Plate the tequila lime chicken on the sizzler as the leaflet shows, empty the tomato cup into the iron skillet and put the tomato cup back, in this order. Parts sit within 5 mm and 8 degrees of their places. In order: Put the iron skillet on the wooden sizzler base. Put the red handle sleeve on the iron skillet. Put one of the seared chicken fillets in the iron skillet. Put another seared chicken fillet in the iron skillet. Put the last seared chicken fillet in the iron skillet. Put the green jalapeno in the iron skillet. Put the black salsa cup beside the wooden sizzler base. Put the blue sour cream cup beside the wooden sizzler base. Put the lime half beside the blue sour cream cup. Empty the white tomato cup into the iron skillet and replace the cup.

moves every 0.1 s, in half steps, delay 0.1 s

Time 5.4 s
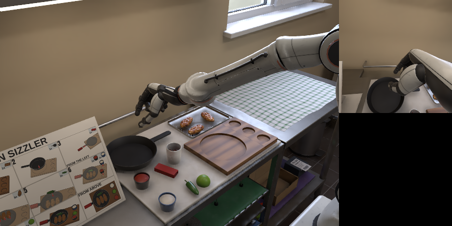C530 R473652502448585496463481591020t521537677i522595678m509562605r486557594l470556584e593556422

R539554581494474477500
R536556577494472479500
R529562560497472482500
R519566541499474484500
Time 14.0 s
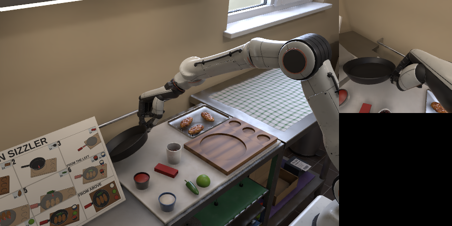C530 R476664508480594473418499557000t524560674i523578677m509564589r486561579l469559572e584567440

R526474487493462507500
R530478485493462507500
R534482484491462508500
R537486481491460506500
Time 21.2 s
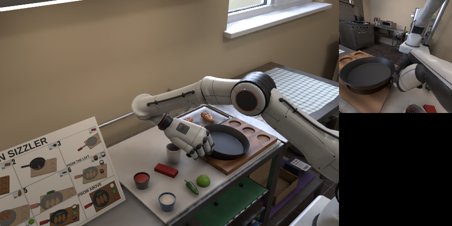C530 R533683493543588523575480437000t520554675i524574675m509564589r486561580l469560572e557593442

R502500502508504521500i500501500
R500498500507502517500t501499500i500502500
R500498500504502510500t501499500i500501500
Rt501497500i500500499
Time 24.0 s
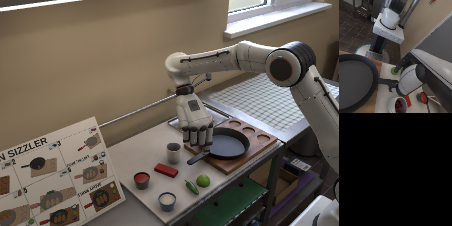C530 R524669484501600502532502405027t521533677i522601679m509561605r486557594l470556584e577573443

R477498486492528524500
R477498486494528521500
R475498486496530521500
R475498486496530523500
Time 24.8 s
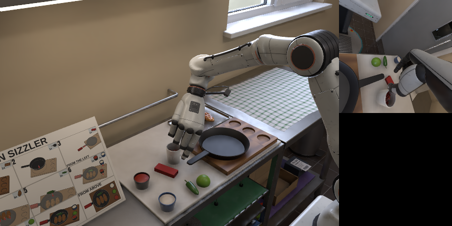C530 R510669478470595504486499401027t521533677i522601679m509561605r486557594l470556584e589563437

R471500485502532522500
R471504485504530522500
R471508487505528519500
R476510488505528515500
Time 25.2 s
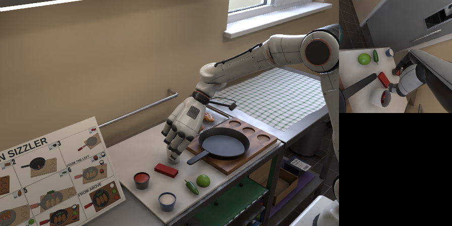C530 R502670476459590514464498407027t521533677i522601679m509561605r486557594l470556584e593559432

R482512489506522513500
R488514492506516509500
R495510495
hold
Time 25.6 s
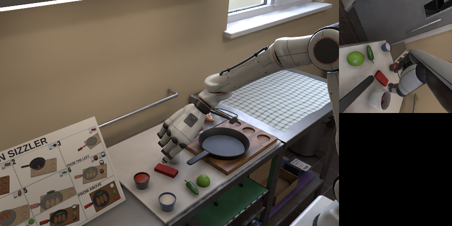C530 R498673475456587522452498412027t521533677i522601679m509561605r486557594l470556584e595557428

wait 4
R502498498
hold
hold
hold
R502512498t500502499i500496499
R502528498500502500500t500506499i500493499m500500498r500500498l500500499
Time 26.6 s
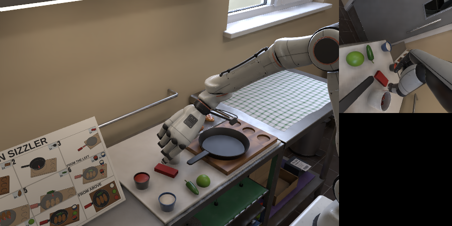C530 R498673475455587522452498412027t521533677i522601678m509561605r486557594l470556584e595557429

R501546496t500502500i500497500m500501500r499500500l501500500
R502554498t500504499i500496499m500500499r500500498l501500499
R502552498t500498500i500502500m500500502r500500501l500500501
R502544500
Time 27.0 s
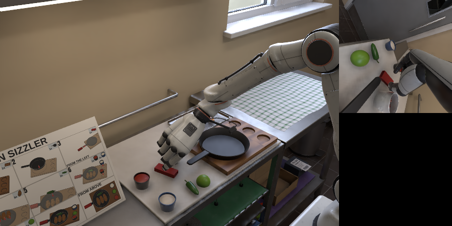C530 R498684475456587522451498413019t522538676i522595677m509562604r486557593l470556583e591560433

R502528500i499503501
R502514500t500499501
R504504497
hold
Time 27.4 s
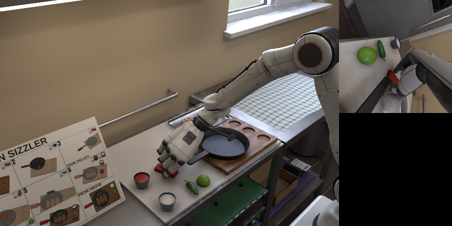C530 R498690475456587523451498413024t521535676i521599678m509562606r486557594l469556584e589562435

R502502500
hold
R502500500t501503500i500495500
Rt501509500i500493500
Rt501506500i500493500
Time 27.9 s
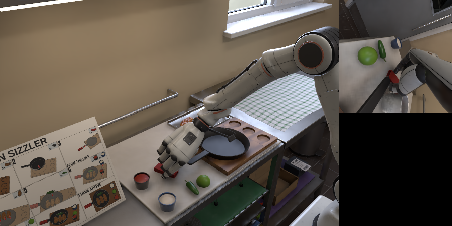C530 R498690475456587523451499413019t520537677i522595679m509562606r486557594l469556585e589562435

Rt501506500i500493500
Rt501504499i500494499
Rt502514496i502486495m500500496r500500497l501500497
R502498500t503523493i504478492m500499495r500500496l501501496
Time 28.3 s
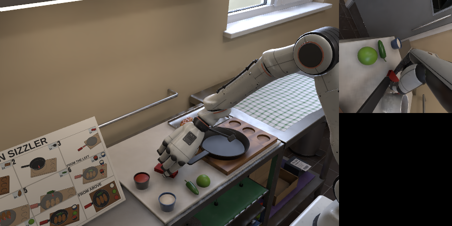C530 R498690475456587523451498413015t520540677i522590678m509562605r486557593l470556584e589562435

R502486498t503524493m500500495r500500496
R502472498500496502500t503522494i503481494m500500495r500500496l501501496
R504466499500486502500t502515496i501487496m500500495r500500496
R506470499500476500500t502512497i501490497m500500496r500501496l500501497
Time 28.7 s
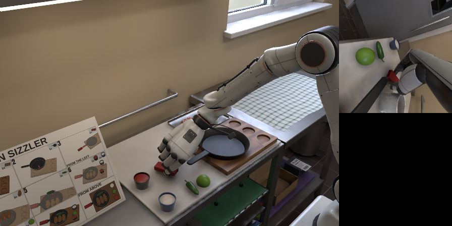C530 R498685474454586521455498410014t520541676i522590678m509562597r486557587l470557578e590561434

R506474499500470500500t502514497i501488497m500500496r500501496l500501497
R506478497500466500500t502517496i502484496m500500496r500501496l500501497
R507482495500464498500t502519495i502482495m500500496r500501496l500501497
R506488491500464498500t502521494i503479493m500501497l500501497
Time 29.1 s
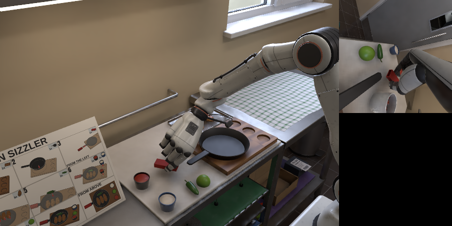C530 R499680473450586509479498402013t521542676i521591678m510562592r486558582l469559574e589563437

R506492487500462500500t503523493i504477492m500501498r499502498
R507496484500462500500t503525493i504476492m500502498r499502498
R507498484500464498500
R506498487500464498500r500502499
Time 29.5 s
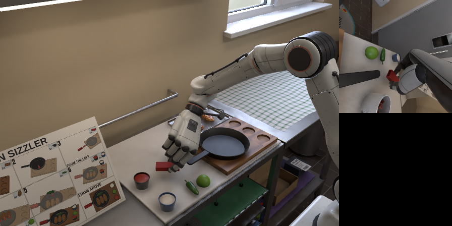C530 R501679469450586495507499400014t521541677i522590678m510564589r486560580l469559572e584567440

R506500487498464498500
R508502486498464500500
R511504492500464500500
R514506500500464498500
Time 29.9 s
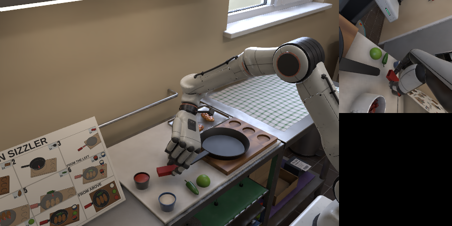C530 R502680466453586481534498406014t521542677i522590678m510564589r486561580l469559572e579572443

R516508507500464498500
R514508512500466500500
R513504514500466500500
R513502514500470500500
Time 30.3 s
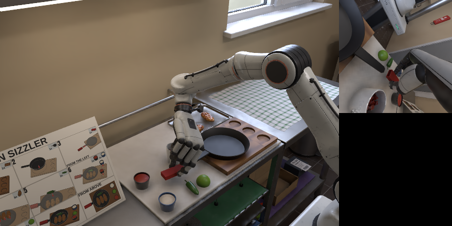C530 R506681468460586469558498419014t521542677i522590678m510564589r486561580l469559572e574578447

R512502512502476500500
R512500512502484500500
R509498506500492500500
Rt501522493i503479493
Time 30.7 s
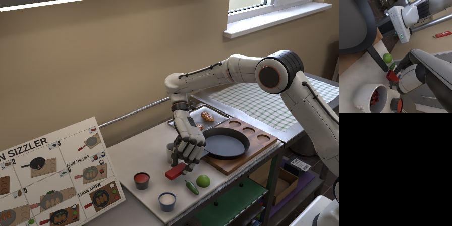C530 R508682470464586464569498427014t521542677i522590678m510564589r486561580l469559572e572581448

Rt501514496i502486496m500500499r499500499
Rt501511497i502490497
hold
R507496503
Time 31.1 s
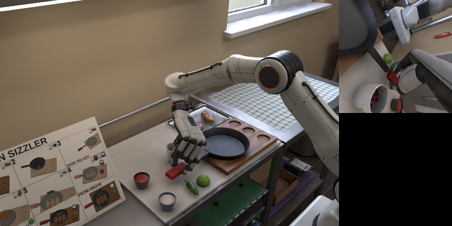C530 R508682470464586464569498427015t520541676i522591678m510564588r485561579l469559572e572581448

R511496506500500502500
R514496510501500504500
R514498510501500506500
R514498508
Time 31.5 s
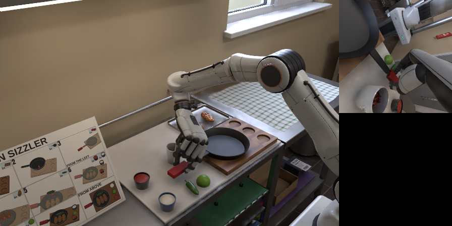C530 R510681472462585465569500427015t520541676i522591678m510564588r485561579l469559572e573580448

R511498506
R507498505
hold
hold
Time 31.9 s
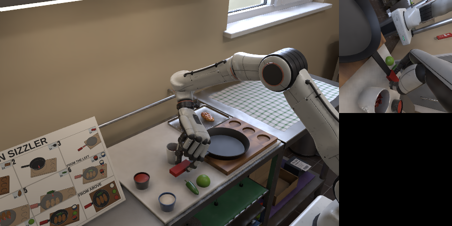C530 R511681473462585465569501427015t520541676i522591678m510564588r485561579l469559572e574580449

hold
R512500510
R524500522
R539500536
R546498543
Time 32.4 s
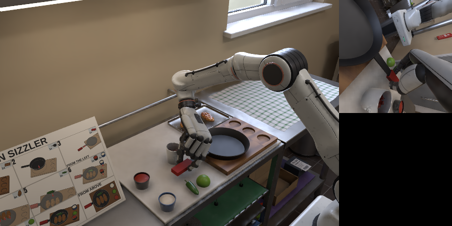C530 R514681477462585465569501427015t520541676i522591678m510564588r485561579l469559572e576580451

R546498541498502500500
R536498532t501513497i501488497m500500501
R526500522t501511497i501489497
R514498512
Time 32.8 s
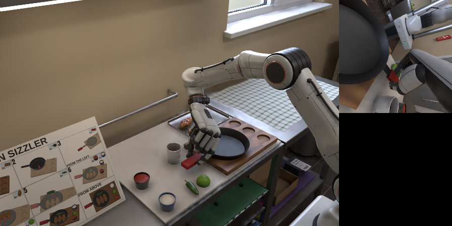C530 R523681485461585464568500427015t520541676i522591678m510564589r485561579l469559572e579581455

R507498503
hold
hold
hold
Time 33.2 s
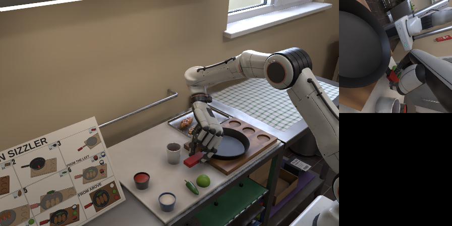C530 R524682486461585464568500427015t520541676i521591678m510564589r485561579l469559572e580581455

R502500500500500502500t501506499i501494499
R502500502t500500501i500499500l500500501
Rt500499500i500501500l500500501
Rt500499500i500501500l501500500
Rt500498499i500502499l501500500
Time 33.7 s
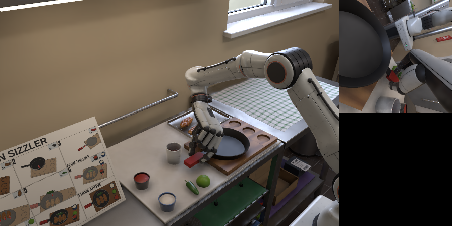C530 R524682486461585464568501427018t520539677i521593678m510564589r485561579l468559573e580581455

Rt500497500i500503500
Rt500497500i500504500
R502490500m500499505r500499502l500499502
R502480500500502502500t501498500i500502500m499498510r501497509l500500505
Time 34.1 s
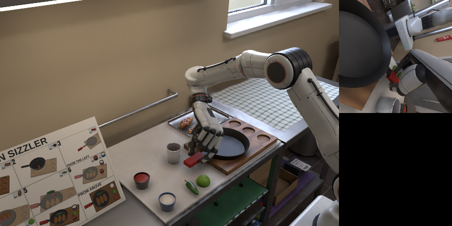C530 R524682486461585464568501427022t520536676i521596678m510564589r485561579l468559573e580581455

R502468502502508502500m499498511r500498506l501498505
R503458504504516499500m500498506r501496506l502497508
R501458508503524495500m500499505r500498505l502497505
R500466514503532495500m500500503r500498504l501498504
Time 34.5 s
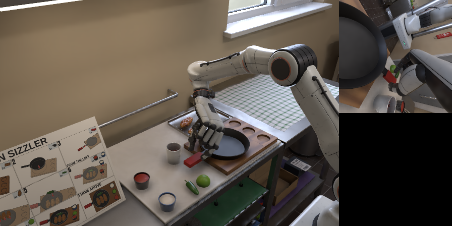C530 R524674488458586470561502421023t521535676i522598678m509561601r486556588l470556581e584576452

R498476523503534495500m500501503r500500503l500500502
R499482527503536493500m500501502r500501502l500500502
R497486529501536494500m500501502r500501502
R497490529501536494500r500501502
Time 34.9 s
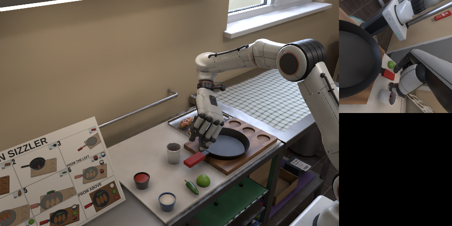C530 R523670493456589484538501407023t521535676i522598678m509561604r486556592l470555584e587574452

R499492531501536494500
R497494531501534494500
R498494533503534493500
R498494533503536493500
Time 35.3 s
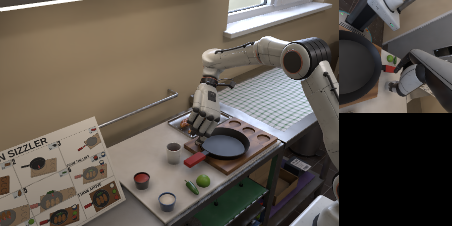C530 R522669501459591495512500401024t521535676i522598678m509561605r486557594l470555584e590573453

R497494531501536496500
R495496531501536494500
R496496533499536494500
R496496533499536494500
